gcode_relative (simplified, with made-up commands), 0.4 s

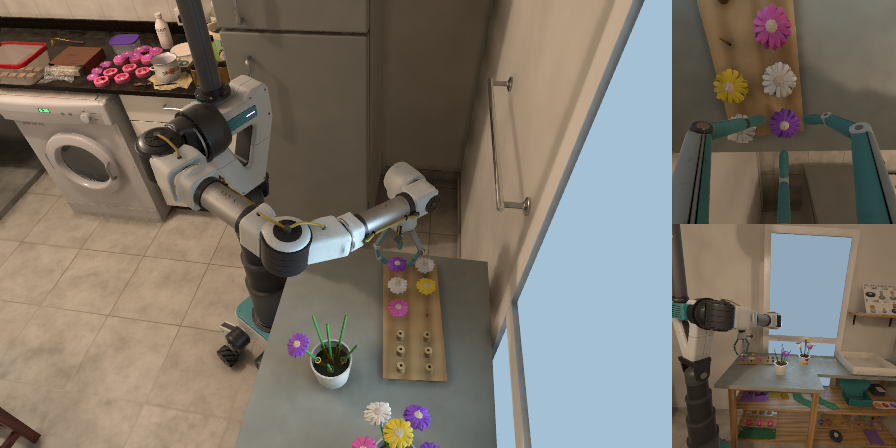R 454 159 81, 0 0 -100, -100 1 0, 65, tips 0 -39 199, 34 20 200, -34 19 199. Base. Camera 907 -568 1127, -47 50 -73, 76 65 -5

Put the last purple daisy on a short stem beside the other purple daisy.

G91 G1 X0.3 Y-0.4 Z-19.1
